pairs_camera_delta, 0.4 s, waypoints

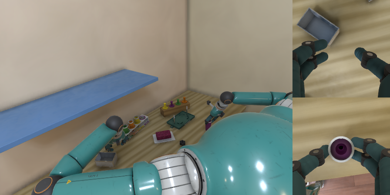R 420 157 1053, -13 67 73, 81 -35 47, 30, tips 0 -25 145, 12 23 147, -12 21 146. L -156 253 835, -10 61 78, 91 -25 32, 43, tips 0 30 145, 12 -30 147, -12 -29 147. Base. Camera 745, -12 -88 -45

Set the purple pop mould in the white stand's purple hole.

R: position x=-14 y=-95 z=-46 rotation rx=+0.1 ry=+0.0 rz=+0.0 grip=-15 thumb thumb_x=+0 thumb_y=+14 thumb_z=-4 index index_x=+0 index_y=-11 index_z=-3 middle middle_x=+0 middle_y=-10 middle_z=-3 | L: position x=+0 y=+0 z=+0 grip=+1 thumb thumb_x=+0 thumb_y=+0 thumb_z=+0 index index_x=+0 index_y=+0 index_z=+0 middle middle_x=+0 middle_y=+0 middle_z=+0
